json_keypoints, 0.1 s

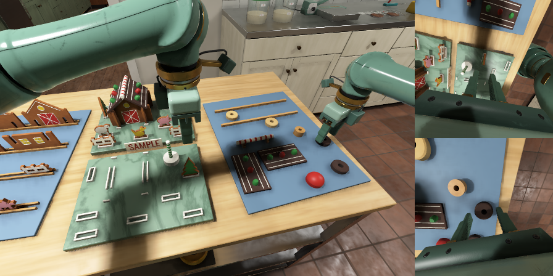R 514 -464 42, 0 0 -100, 31 -95 0, 54. L 465 -30 181, 0 0 -100, -100 0 0, 23. Base. Head -11 46. Camera 177 -16 459, 68 -14 -72, -20 -98 0
{"right": {"points": [513.1, -463.4, 161.7, 502.3, -428.6, 41.6, 525.1, -499.0, 41.9]}, "left": {"points": [464.6, -30.1, 300.8, 443.6, -29.9, 180.7, 486.8, -29.8, 180.9]}, "base": [0.0, 0.0, 0.000], "head": [-0.201, 0.800]}

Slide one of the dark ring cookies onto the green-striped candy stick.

{"right": {"points": [514.6, -463.1, 146.1, 503.4, -428.7, 26.1, 525.7, -497.6, 26.1]}, "left": {"points": [464.6, -30.1, 300.6, 443.7, -29.9, 180.5, 486.9, -29.9, 180.8]}, "head": [-0.199, 0.800]}
